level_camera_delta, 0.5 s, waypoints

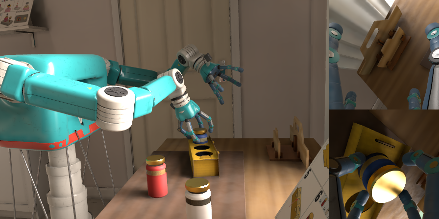R 102 266 1046, 42 89 18, 86 -33 -39, 67, tips 0 -41 123, 40 0 123, 0 40 123, -41 0 123. L 231 120 1122, 65 58 -49, -61 1 -79, 126, tips 0 72 123, 72 0 123, 0 -73 123, -68 0 126. Base. Camera 364, -1 16 99, 100 7 0

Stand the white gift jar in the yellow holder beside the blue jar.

R500483500500500500503t500499500i502500500m500502500r498500500 L500500500500500500499t500501500i500500500m500500500r495500497 B500500500
